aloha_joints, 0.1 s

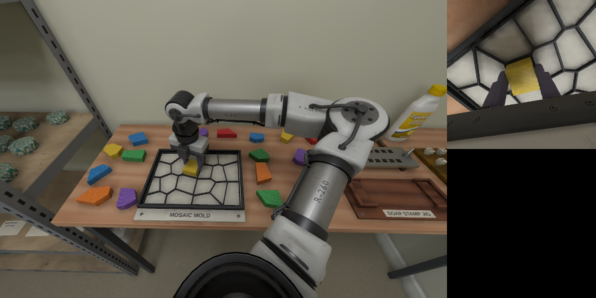R joints 34 108 -88 120 -75 82 -85, 614 191 39, 2 0 -100, -17 -98 -1, 45. Torso joints 611. Base. Camera 250 15 502, 69 13 -71, 19 -98 0
[0.596, 1.879, -1.541, 2.093, -1.310, 1.440, -1.480, 0.41, 0.611, 0.000, 0.000, 0.000]

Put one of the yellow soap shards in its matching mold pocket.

[0.594, 1.873, -1.551, 2.096, -1.320, 1.434, -1.477, 0.38, 0.611, 0.000, 0.000, 0.000]
